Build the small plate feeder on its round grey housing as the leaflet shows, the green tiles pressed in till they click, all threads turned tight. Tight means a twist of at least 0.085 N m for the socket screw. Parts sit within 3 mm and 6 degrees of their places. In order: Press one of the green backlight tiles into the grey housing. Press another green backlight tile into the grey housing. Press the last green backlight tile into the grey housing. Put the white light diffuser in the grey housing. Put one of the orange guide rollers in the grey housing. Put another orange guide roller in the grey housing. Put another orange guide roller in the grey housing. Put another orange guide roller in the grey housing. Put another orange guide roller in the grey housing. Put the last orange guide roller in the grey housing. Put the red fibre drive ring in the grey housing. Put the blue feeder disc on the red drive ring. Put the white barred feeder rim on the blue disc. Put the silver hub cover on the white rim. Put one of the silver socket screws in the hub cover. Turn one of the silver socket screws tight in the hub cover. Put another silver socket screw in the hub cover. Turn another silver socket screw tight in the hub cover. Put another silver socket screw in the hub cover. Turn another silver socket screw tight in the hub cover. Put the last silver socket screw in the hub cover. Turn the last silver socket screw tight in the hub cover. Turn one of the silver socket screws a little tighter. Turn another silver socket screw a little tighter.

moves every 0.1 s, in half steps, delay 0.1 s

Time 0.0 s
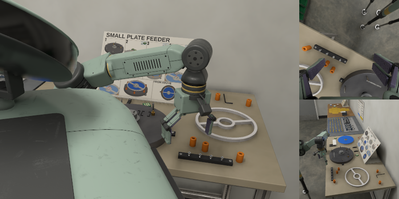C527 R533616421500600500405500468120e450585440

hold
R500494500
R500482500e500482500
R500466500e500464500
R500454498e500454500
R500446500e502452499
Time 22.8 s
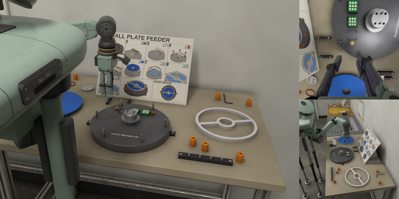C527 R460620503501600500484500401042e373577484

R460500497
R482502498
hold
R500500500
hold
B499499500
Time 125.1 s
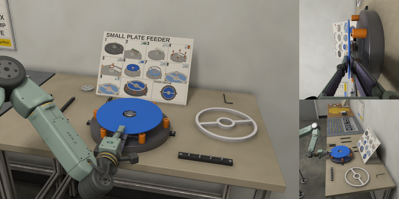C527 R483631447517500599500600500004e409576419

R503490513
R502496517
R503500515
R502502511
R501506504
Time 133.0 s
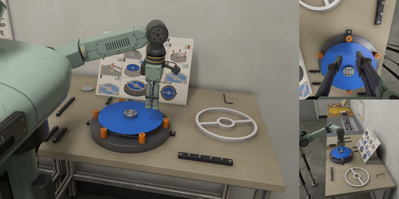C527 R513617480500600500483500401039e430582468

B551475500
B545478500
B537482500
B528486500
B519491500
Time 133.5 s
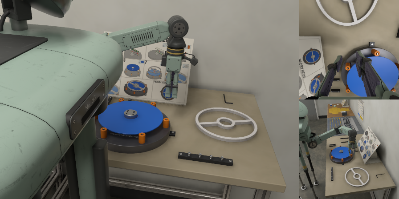C527 R528617501500600499483499401039e443582486

B509496500
hold
hold
hold
hold
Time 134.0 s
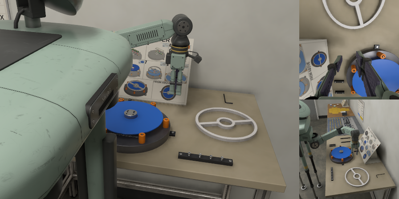C527 R531616505500600500483500401039e446582491

R515500497500498500505
R533500491500494500515
R559502483500488500500
R584504477500484500521
R601508473500480500500
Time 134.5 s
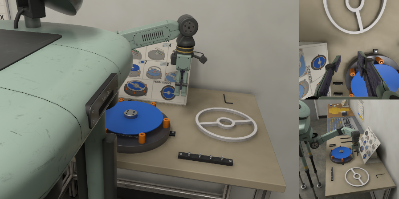C527 R538616504500600499488499401050e452581491

R607514472502480500517
R607522472502480499500
R607532472502480499517
R601540474500480498500
R589544478500482498506
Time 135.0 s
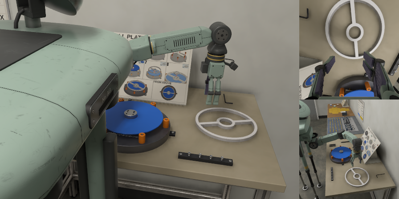C527 R566621497499600499507500400082e480581486

R568544483502486499500
R544540488502492499500
R520530494
R506520499
R500510502
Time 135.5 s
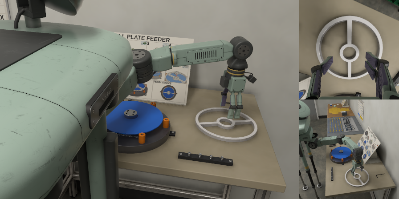C527 R582632493499600500517500402088e494586480

hold
hold
hold
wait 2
R499500498
hold
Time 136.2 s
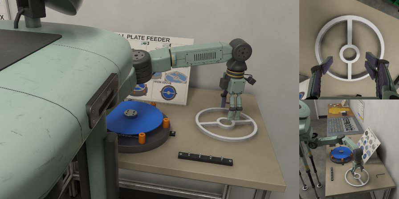C527 R582633493500600500517500401088e494587481

R500500500
hold
hold
R500510500
R500520498
R500532498500498500500
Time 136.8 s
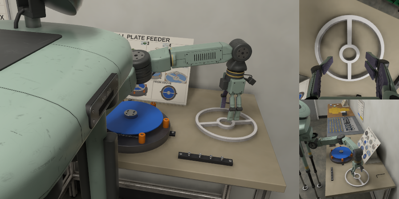C527 R582635493500600500517500401088e494588481

R500538498
R500538500
R500532500
R500522498
R500512498498500500478
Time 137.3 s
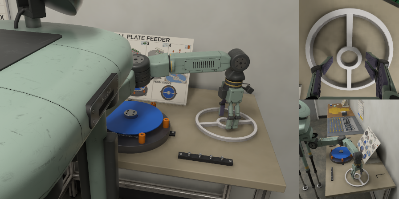C527 R582643492500600500518500402088e493592482

R500506500
hold
hold
hold
hold
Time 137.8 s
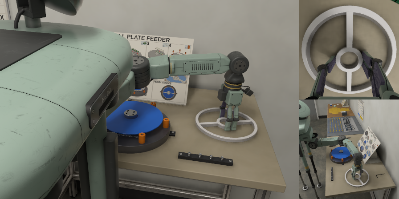C527 R582645492500600499518499402071e493593483

R498498500
R498492500500500500493
R494482501500500500504
R476466496500502500500
R454452493500504500500
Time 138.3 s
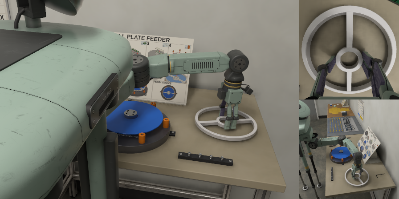C527 R580641492500600500517500402071e490591484

R428440491500508500500
R410438489500510500500
R398440486500510502500e406474525
R395442485498510501500
R396446488498512501500
